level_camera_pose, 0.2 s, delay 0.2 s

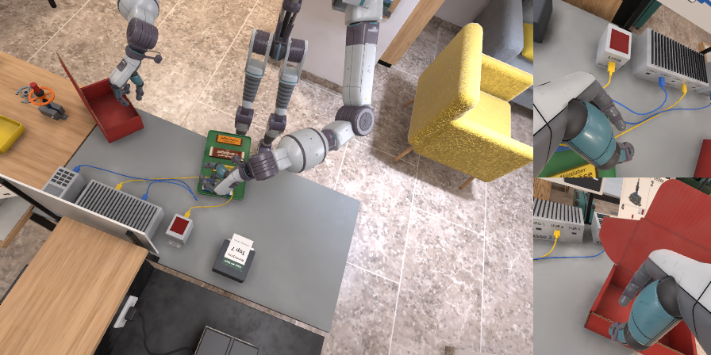R -334 1056 768, 11 98 -14, -80 0 -60, 17, tips 22 32 153, 23 84 155, 9 55 92. L -31 1063 485, -66 47 58, 23 -61 76, 11, tips 22 -36 153, 23 -80 155, 9 -54 93. Base. Camera 1992, 17 90 41, 98 -18 0
R417764442511598486420500440017t500500500i500500500m500500500 L492766371434547558523439576011t500500500i500500500m500500500 B500500500

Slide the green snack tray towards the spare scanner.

R417764442511598486420500440016 L498765374449559562542454578010
